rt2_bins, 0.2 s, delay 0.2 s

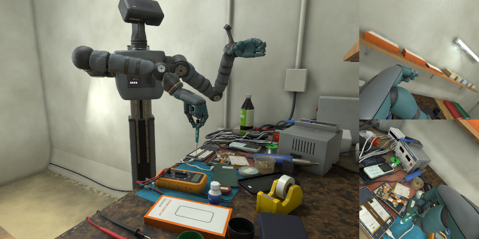R 406 175 147, 4 10 -99, 46 88 10, 2, tips 15 38 124, 24 56 126, 7 54 125, -10 43 56, -22 42 51. L 322 388 411, 79 -56 -24, -61 -76 -23, 96, tips 15 12 123, 21 -106 124, 4 -106 125, -13 -107 122, -28 -104 102. Camera 1174 -46 342, -96 20 -22, 20 98 -1

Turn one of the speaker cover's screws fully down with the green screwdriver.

0 126 131 127 129 128 153 255 128 128 128 128 128 128 128 128 128 128 128 128 128 128 128 128 128 128 128 128 128 0 128 128 128 128 128 128 128 128 128 128 128 128 128 128 128
